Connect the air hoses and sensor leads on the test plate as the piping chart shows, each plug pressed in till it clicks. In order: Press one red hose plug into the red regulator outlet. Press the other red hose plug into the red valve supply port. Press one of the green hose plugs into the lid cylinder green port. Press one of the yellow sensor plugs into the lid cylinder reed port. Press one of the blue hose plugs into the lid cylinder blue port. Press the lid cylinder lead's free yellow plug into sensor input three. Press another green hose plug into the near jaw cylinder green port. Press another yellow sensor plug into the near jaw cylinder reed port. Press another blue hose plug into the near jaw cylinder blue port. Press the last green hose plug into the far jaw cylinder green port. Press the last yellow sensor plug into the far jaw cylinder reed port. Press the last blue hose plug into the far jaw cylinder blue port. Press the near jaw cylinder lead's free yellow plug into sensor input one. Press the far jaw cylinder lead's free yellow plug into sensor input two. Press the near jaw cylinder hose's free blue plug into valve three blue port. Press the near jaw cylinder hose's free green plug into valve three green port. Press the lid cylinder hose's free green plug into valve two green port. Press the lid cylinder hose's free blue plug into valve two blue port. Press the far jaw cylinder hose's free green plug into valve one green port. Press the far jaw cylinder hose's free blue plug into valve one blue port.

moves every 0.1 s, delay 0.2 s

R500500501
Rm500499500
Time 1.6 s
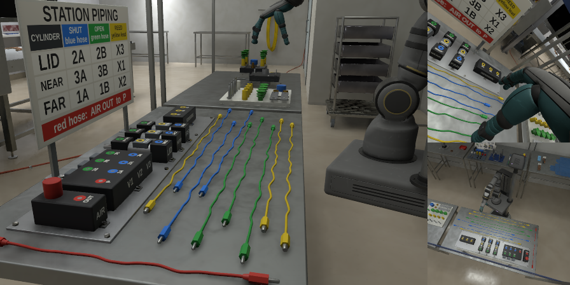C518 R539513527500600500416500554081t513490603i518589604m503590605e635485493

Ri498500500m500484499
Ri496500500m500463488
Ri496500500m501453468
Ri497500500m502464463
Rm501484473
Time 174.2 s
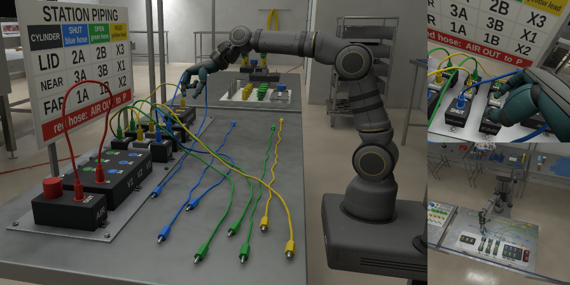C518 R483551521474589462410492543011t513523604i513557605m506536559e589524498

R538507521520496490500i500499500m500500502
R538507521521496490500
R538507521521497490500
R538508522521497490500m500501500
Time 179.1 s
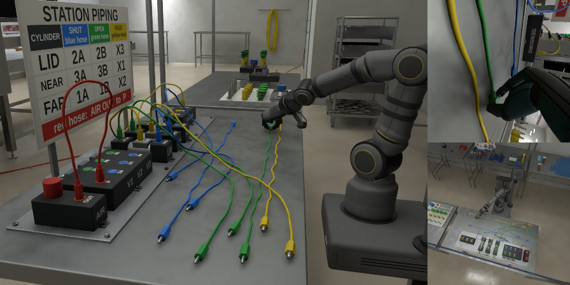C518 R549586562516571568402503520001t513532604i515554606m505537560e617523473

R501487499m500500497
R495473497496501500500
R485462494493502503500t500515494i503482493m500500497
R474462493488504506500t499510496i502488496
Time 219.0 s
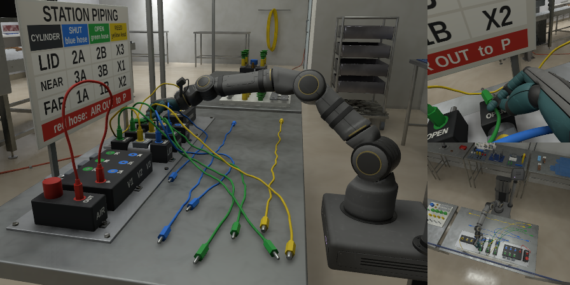C518 R446573533441555441430501572000t511550597i517527596m505539554e567544518

Rt502484508i497515510
Ri498512507
Ri498508504
Rt502487506
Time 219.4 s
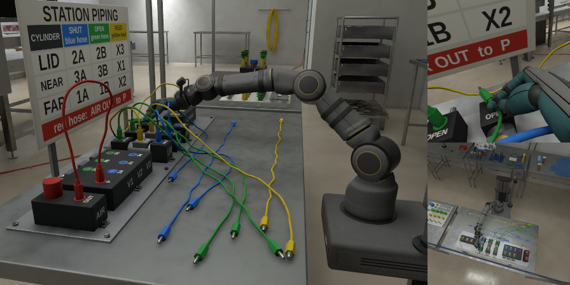C518 R446573533441555441430501572000t511548598i516531601m505537559e567545518

Rt503488506i499507503
Rt503489506m500500502
Rt503490506
Rt503491505
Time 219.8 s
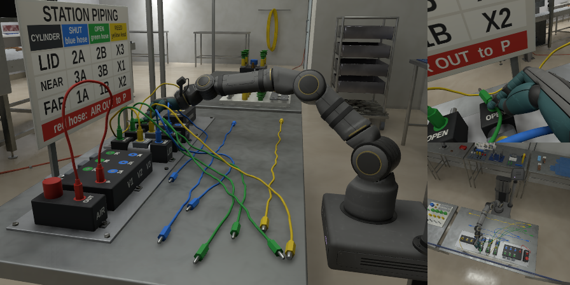C518 R446573533440555441430501572000t509548599i516533602m505537561e567544518

R500504498t504493505
R500503498t504496502i500497499m500499501
R500502498t506507496i503486492m500499499
Rt507518489i505477484m500500498
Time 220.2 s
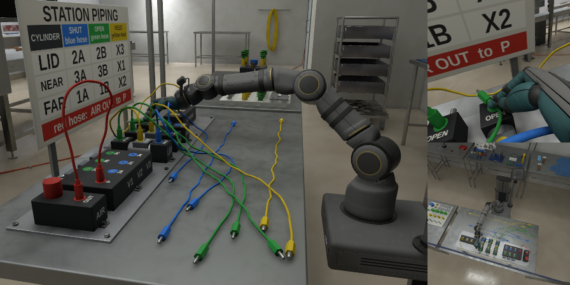C518 R446572533440555441430501572000t509547601i516535603m505538561e567544518

Rt508519488i505478483m500500498
Ri504484487m500500498
Ri503488490m500500498
Rt507515491i502491492m500500498
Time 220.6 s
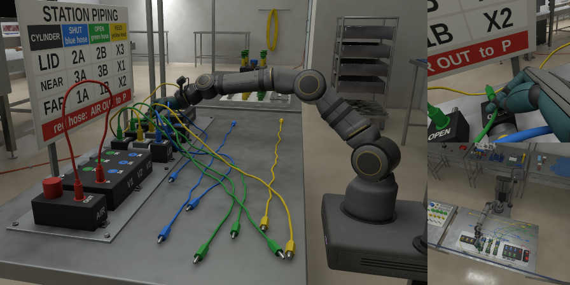C518 R446572533441555441430502571000t508549599i518524597m505539559e567544517

Rm500500498
Rm500500498
Rt505512493i502494495m500500499
Rt502501499i499505503m500498501
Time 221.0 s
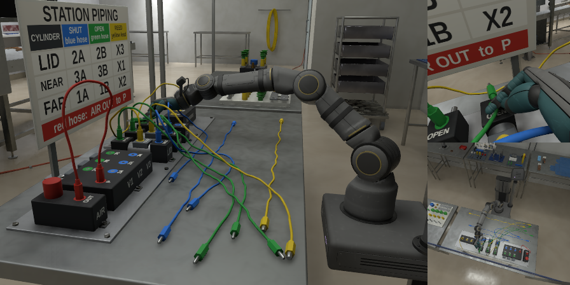C518 R446573533441555441430502571000t510552597i518521594m505541558e567544517

Rt503481506i496524510
Rt502473507i495531510m500496503
Rt502472507m500497502
Rt503471506i495532508m500498502
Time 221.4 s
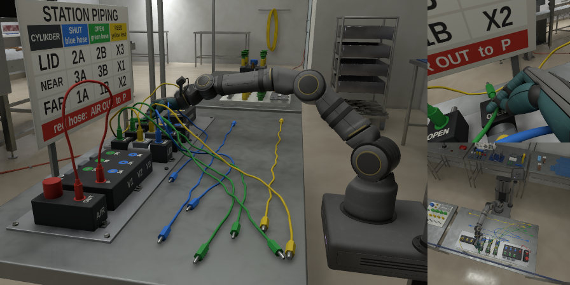C518 R446573533441555441430502571000t509548598i517528597m505540559e567544517

Rt504467507i495537510m500498502
Rt505462507i494542510
Rt506458507i494548509
Rt507454507i493553508
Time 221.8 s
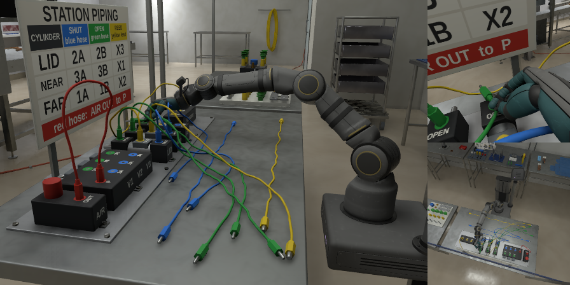C518 R446573533441555441430502571000t509545597i517531595m505537562e567544517

Rt508453507i493555508
Rt510453507i493557508
Rt510452507i493558507
Ri493559507
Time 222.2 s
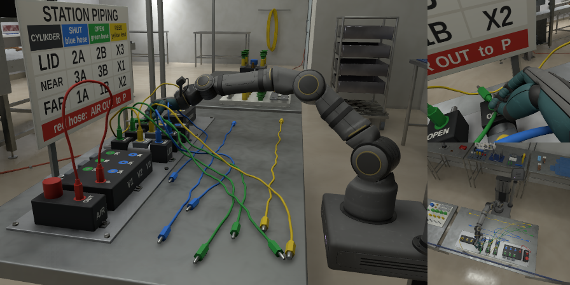C518 R446573533441555441430502571000t510544597i517531595m505536563e567544517

Ri494560507
Rt510452506
R500499501t507453506
R499495501t507453506i494561506
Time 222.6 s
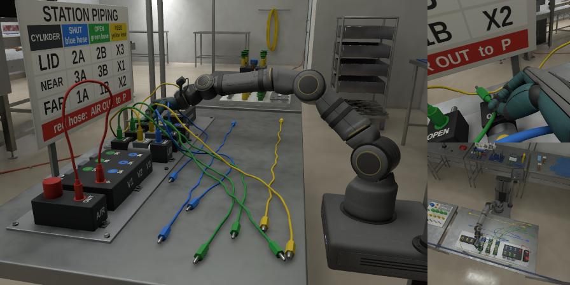C518 R446573533441555441430502571000t510543597i517529597m505536563e567544517

R498492502
R498489502
R498490503
Rt506454506
